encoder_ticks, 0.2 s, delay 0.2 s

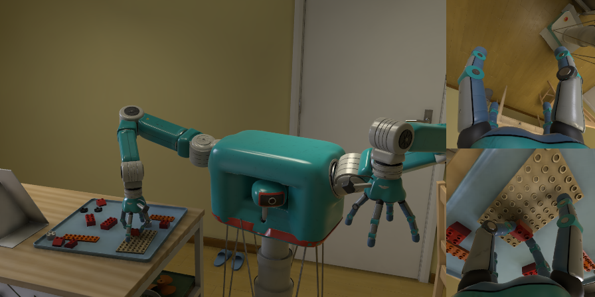R joints 74 105 -87 138 90 -67 115, 292 -397 37, 0 0 -100, 41 -91 0, 25, tips 0 -19 122, 76 0 122, 0 19 123, -76 0 122. L joints 145 93 -124 96 -60 101 -67, 386 447 309, 0 0 -100, 0 -100 0, 126, tips 0 73 123, 73 0 123, 0 -73 123, -73 0 123. Torso joints 401. Base. Camera 1367 673 779, -80 -53 -29, -55 84 0
2888,3238,1063,3616,3066,1284,3351,25,0,-19,122,76,0,122,0,19,123,-76,0,122,3700,3108,640,3142,1367,3192,1287,126,0,73,123,73,0,123,0,-73,123,-73,0,123,401,0,0,2048

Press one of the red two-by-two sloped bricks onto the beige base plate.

2871,3228,1055,3610,3045,1300,3356,10,0,10,102,76,0,122,0,-21,88,-76,0,122,3701,3106,640,3143,1368,3192,1289,126,0,73,123,73,0,123,0,-73,123,-73,0,123,401,0,0,2048
